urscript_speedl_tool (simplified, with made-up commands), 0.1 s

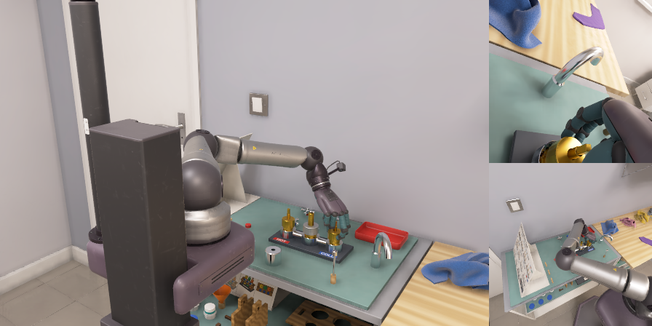R 271 639 1247, 1 100 2, 49 1 -87, 33, tips 13 23 124, 24 71 125, 6 72 125, -10 43 56, -22 42 51. Base. Camera 724, 0 32 95, 100 1 0

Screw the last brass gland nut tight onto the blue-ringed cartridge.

speedl(in_tool([-0.002, 0.011, -0.008, -0.04, 0.01, 1.30]), a=5)
rq_move(207)
set_thumb([-0.015, -0.116, 0.068])
set_index([0.013, 0.068, 0.029])
set_middle([0.004, 0.046, 0.022])
set_ring([0.000, 0.000, 0.000])
set_little([0.000, 0.000, 0.000])
set_base([0.000, 0.000, 0.00])
